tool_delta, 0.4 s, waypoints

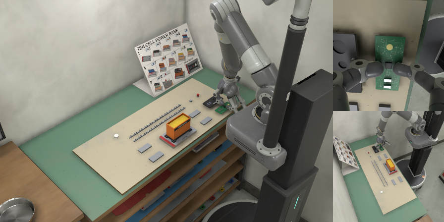R 310 1252 1569, -3 100 3, 71 4 -70, 14, tips 0 -20 158, 30 125 157, 0 17 160, -30 121 160. Base. Camera 1278, 0 63 77, 100 0 0

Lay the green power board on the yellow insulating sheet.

R500500500500500500486t500507500i500500500m500492500r500504496 B500500500
